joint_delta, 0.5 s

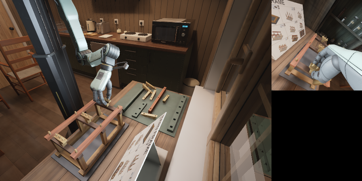R joints 43 10 105 -36 -103 66, 354 -409 146, 2 1 -100, -52 -86 -2, 20, tips 19 34 148, 31 73 150, 8 74 150, -14 46 71. Torso joints 776. Base. Camera 533 -960 594, -1 82 -57, 100 1 -2

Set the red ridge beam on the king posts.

R485520537492455458514t501495500i500510500m500508500r500502509 B500500500
